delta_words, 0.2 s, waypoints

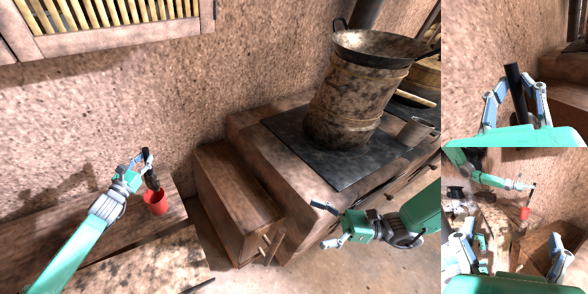R 271 560 266, -99 7 15, 16 12 98, 116. L -272 538 499, 32 -4 95, 95 0 -32, 23. Base. Camera 829, 0 70 71, 100 0 0

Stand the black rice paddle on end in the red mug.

R down 1 tipaway 0 L down 40 tipnear 5 tipleft 1 close 23 B500500500
